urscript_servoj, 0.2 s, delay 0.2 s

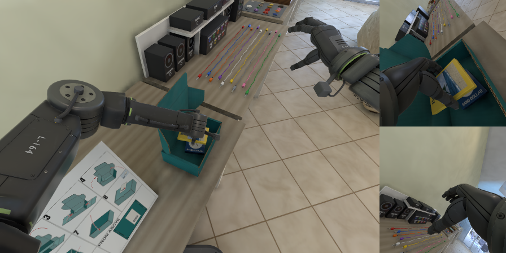R joints 31 75 -24 126 25 -30 58, 557 -264 1252, 75 25 -62, 60 17 78, 77, tips 13 -6 105, 18 84 105, 4 84 105, -10 84 102, -23 83 88. L joints 82 8 -118 83 40 -61 89, 553 -22 902, 4 13 -99, -98 18 -2, 72, tips 13 7 104, 18 -76 105, 3 -77 105, -11 -78 102, -23 -71 92. Torso joints 821. Base. Head 0 52. Camera 129 -2 1484, 61 0 -79, 0 -100 0
servoj([0.5473, 1.3024, -0.4103, 2.2018, 0.4309, -0.5176, 1.0084]) # right
rq_move(12) # right
set_thumb([0.013, -0.006, 0.105]) # right
set_index([0.018, 0.084, 0.105]) # right
set_middle([0.004, 0.084, 0.105]) # right
set_ring([-0.010, 0.084, 0.102]) # right
set_little([-0.023, 0.083, 0.088]) # right
servoj([1.4268, 0.1423, -2.0524, 1.4568, 0.6904, -1.0598, 1.5517]) # left
rq_move(28) # left
set_thumb([0.013, 0.007, 0.104]) # left
set_index([0.018, -0.076, 0.105]) # left
set_middle([0.003, -0.077, 0.105]) # left
set_ring([-0.011, -0.078, 0.102]) # left
set_little([-0.023, -0.071, 0.092]) # left
set_torso([0.821])
set_base([0.000, 0.000, 0.0000])
set_head([-0.0005, 0.9064])

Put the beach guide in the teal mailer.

servoj([0.5433, 1.3028, -0.4083, 2.2026, 0.4273, -0.5165, 1.0109]) # right
rq_move(13) # right
set_thumb([0.013, -0.005, 0.105]) # right
set_little([-0.023, 0.084, 0.088]) # right
servoj([1.2501, 0.0963, -2.0407, 1.2693, 0.5645, -0.9851, 1.5426]) # left
rq_move(77) # left
set_thumb([0.012, -0.013, 0.107]) # left
set_index([0.017, -0.065, 0.105]) # left
set_middle([0.004, -0.068, 0.105]) # left
set_ring([-0.011, -0.076, 0.103]) # left
set_little([-0.024, -0.071, 0.092]) # left
set_base([0.000, 0.000, 0.0001])
